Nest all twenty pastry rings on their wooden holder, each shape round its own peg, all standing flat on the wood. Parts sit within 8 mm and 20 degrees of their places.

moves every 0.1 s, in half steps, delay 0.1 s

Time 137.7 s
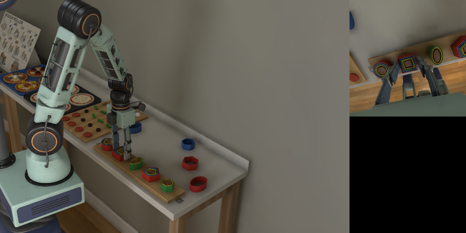C529 R462730598500600500567500426056e440592548

R502476500
R502458502
R501460516500502500500
R505472537500504500493
R512482569500506500500e540516520
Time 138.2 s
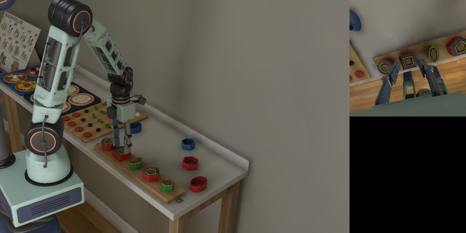C529 R463723600500600500567500425056e435590546

R515488596500506500500
R516496608500506502500
R514500610
R516500610502504500500
R516502608502506498500
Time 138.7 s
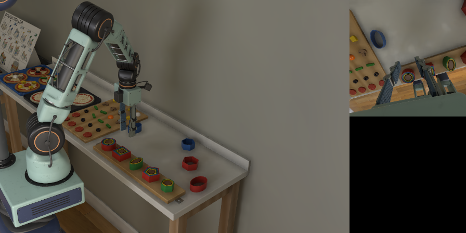C529 R467721625500600499563500422049e449597558

R517512604502506498500
R515520596502506500500
R510520569
R507518539502504498500
R503510514
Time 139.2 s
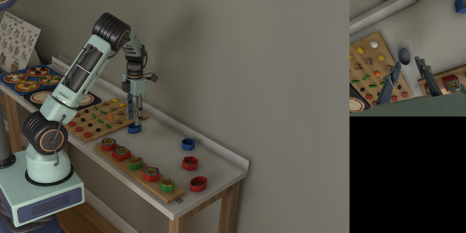C529 R471724651499600499559499419049e458610576

hold
hold
hold
R500514502502496500500
R500528504502494500500e516516505
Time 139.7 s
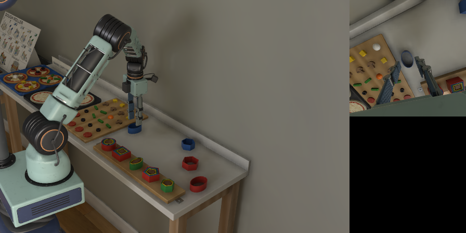C529 R471725652500600500558500418049e459611578

R502534502500496500500
R500532502
R500526502
R500518500
R500510498
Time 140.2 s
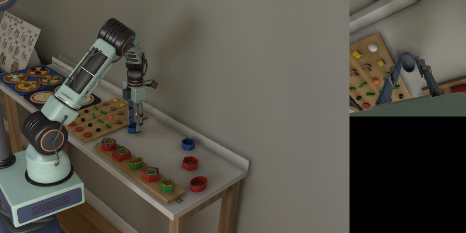C529 R471733653500600500560500420049e462615580

hold
hold
R500500500500500500488
hold
hold
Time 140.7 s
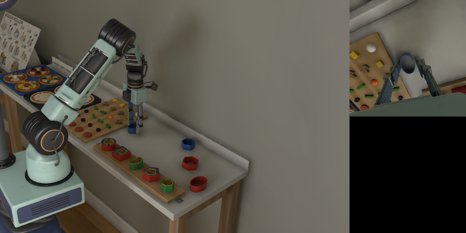C529 R471735653500600500560500420048e462616580

hold
hold
R500500500500500500494
hold
hold
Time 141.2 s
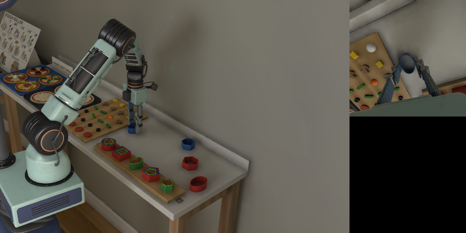C529 R471735653500600500560500420041e462616581

R500476500
R500454498
R501448484500498500500
R505454468
R505460440500498502500
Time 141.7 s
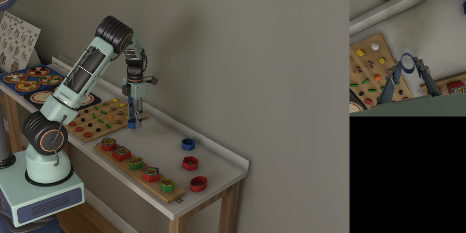C529 R471727652501600501561500421041e460611577

R508466414498496502500
R509472402498496500500
R509480402498496500500
R509488402e470464435
R509494402498498500500e469470439
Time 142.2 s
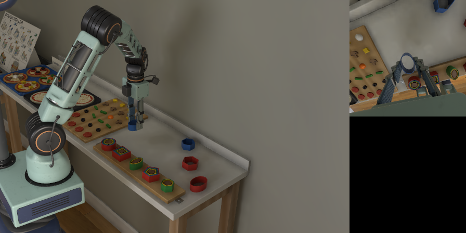C529 R473718629500600501563500423041e452599559

R509498404498496500500e463472446
R509500404498496502500e454476454
R509500404498496502500e451478459
R509504402
R508512406498498500500
